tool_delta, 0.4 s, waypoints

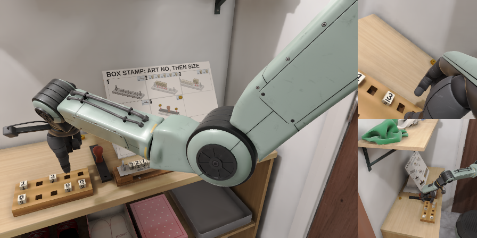R -304 427 572, 0 100 1, -40 -1 92, 19, tips 20 29 148, 20 83 150, 8 52 89, -13 48 79. Camera 508, 1 45 89, 100 -3 0

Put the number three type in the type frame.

R540503520500501500499t500500500i500499500m500500500r500501499
